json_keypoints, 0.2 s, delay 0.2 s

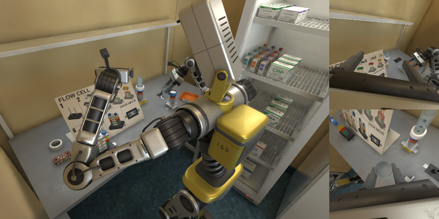R 462 -133 1052, 31 53 -79, 86 -50 0, 41. L 425 189 1272, 78 -59 -23, -61 -79 -3, 110. Base. Camera -228 519 1606, 58 -55 -60, -65 -75 6
{"right": {"points": [425.0, -197.4, 1146.9, 435.9, -118.0, 1052.6, 488.3, -148.5, 1052.4]}, "left": {"points": [331.7, 259.8, 1299.1, 385.1, 137.6, 1269.8, 464.3, 240.7, 1273.2]}, "base": [0.0, 0.0, 0.000]}

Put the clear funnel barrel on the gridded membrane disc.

{"right": {"points": [442.8, -277.5, 1149.8, 472.4, -205.4, 1055.0, 510.4, -239.1, 1054.9]}, "left": {"points": [331.7, 259.9, 1299.1, 385.2, 137.8, 1269.8, 464.3, 240.9, 1273.2]}}
